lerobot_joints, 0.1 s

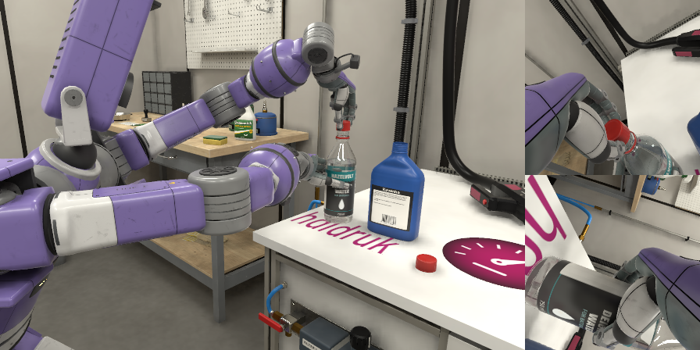R joints 128 -15 -93 60 36 -28 -16, 641 328 106, 92 20 -34, -21 98 -1, 64, tips 15 7 125, 21 86 125, 4 86 125, -13 86 122. L joints 150 35 -81 67 51 -112 72, 643 327 257, 7 11 -99, -52 -85 -14, 26, tips 14 -26 124, 23 -67 125, 6 -67 125, -10 -43 56. Torso joints 266. Camera 465 -666 393, -2 96 -26, 100 2 0
{"right_j1.pos": 128.4, "right_j2.pos": -15.4, "right_j3.pos": -92.6, "right_j4.pos": 59.7, "right_j5.pos": 35.6, "right_j6.pos": -27.9, "right_j7.pos": -16.4, "right_grip.pos": 66, "right_thumb_x.pos": 15.0, "right_thumb_y.pos": 7.3, "right_thumb_z.pos": 124.7, "right_index_x.pos": 20.6, "right_index_y.pos": 85.7, "right_index_z.pos": 125.5, "right_middle_x.pos": 3.8, "right_middle_y.pos": 86.2, "right_middle_z.pos": 125.4, "right_ring_x.pos": -12.7, "right_ring_y.pos": 85.5, "right_ring_z.pos": 121.8, "left_j1.pos": 149.6, "left_j2.pos": 35.2, "left_j3.pos": -80.8, "left_j4.pos": 67.0, "left_j5.pos": 50.6, "left_j6.pos": -112.4, "left_j7.pos": 72.4, "left_grip.pos": 28, "left_thumb_x.pos": 14.1, "left_thumb_y.pos": -25.7, "left_thumb_z.pos": 124.0, "left_index_x.pos": 23.1, "left_index_y.pos": -67.0, "left_index_z.pos": 124.9, "left_middle_x.pos": 6.1, "left_middle_y.pos": -67.3, "left_middle_z.pos": 125.1, "left_ring_x.pos": -10.0, "left_ring_y.pos": -42.6, "left_ring_z.pos": 55.6, "t1.pos": 266.1}

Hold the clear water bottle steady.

{"right_j1.pos": 128.3, "right_j2.pos": -15.4, "right_j3.pos": -92.5, "right_j4.pos": 59.8, "right_j5.pos": 35.4, "right_j6.pos": -27.9, "right_j7.pos": -16.2, "right_grip.pos": 51, "right_thumb_x.pos": 17.2, "right_thumb_y.pos": 43.9, "right_thumb_z.pos": 118.2, "right_index_x.pos": 20.1, "right_index_y.pos": 66.3, "right_index_z.pos": 123.4, "right_middle_x.pos": 4.1, "right_middle_y.pos": 75.4, "right_middle_z.pos": 124.0, "right_ring_x.pos": -12.5, "right_ring_y.pos": 80.7, "right_ring_z.pos": 121.6, "left_j1.pos": 149.6, "left_j2.pos": 34.8, "left_j3.pos": -80.9, "left_j4.pos": 66.5, "left_j5.pos": 50.2, "left_j6.pos": -113.0, "left_j7.pos": 73.3, "left_grip.pos": 12, "left_thumb_x.pos": 17.1, "left_thumb_y.pos": -49.7, "left_thumb_z.pos": 116.0, "left_index_x.pos": 21.8, "left_index_y.pos": -57.1, "left_index_z.pos": 122.1, "left_middle_x.pos": 5.8, "left_middle_y.pos": -53.2, "left_middle_z.pos": 119.3, "left_ring_x.pos": -9.9, "left_ring_y.pos": -42.2, "left_ring_z.pos": 55.6, "t1.pos": 266.1}
